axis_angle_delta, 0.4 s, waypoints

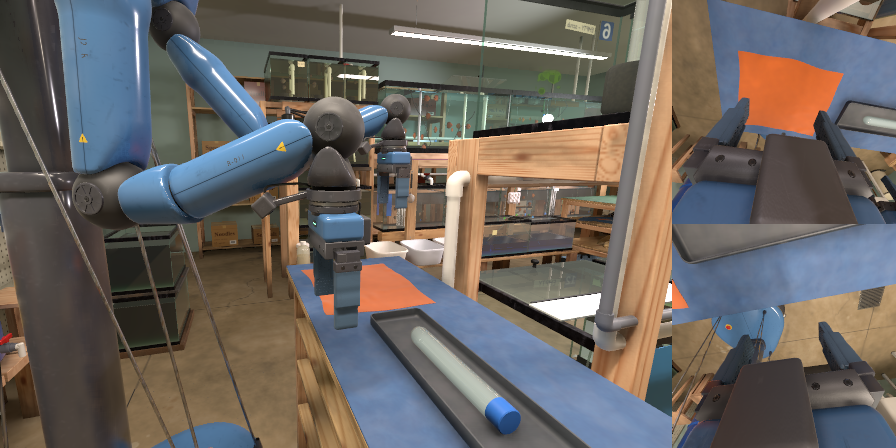R 324 -328 128, 0 0 -100, 0 -100 0, 94. L 585 37 213, 0 0 -100, 0 -100 0, 94. Base. Camera 209 -726 314, 28 94 -19, 96 -29 0

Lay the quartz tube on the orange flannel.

right position: -0.1 0.0 -2.1
left position: 0.0 0.0 -2.0
